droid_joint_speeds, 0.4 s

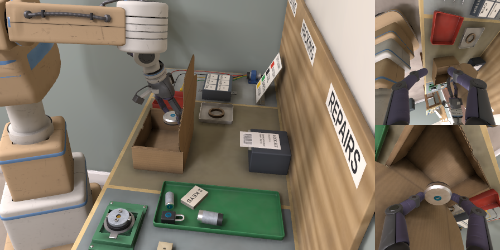R joints 89 18 -104 104 -67 -23 62, 418 -113 926, 31 12 -94, -36 93 0, 52, tips 0 -34 146, 0 35 146. L joints 75 54 -71 117 -68 2 -48, 379 191 1010, 14 -51 -85, 92 -24 30, 40, tips 0 29 146, 0 -28 146. Torso joints 571. Base. Camera 227 -957 1463, 22 80 -55, 96 -26 1

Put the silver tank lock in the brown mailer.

[-0.09, -0.01, -0.04, -0.08, 0.08, -0.07, -0.09, 0.70, 0.000, 0.000, 0.000, 0.000, 0.000, 0.000, 0.00, 0.00, 0.00, 0.00, 0.00, 0.00, 0.00, 0.68, 0.000, 0.000, 0.000, 0.000, 0.000, 0.000, 0.000, 0.000, 0.000, 0.000]
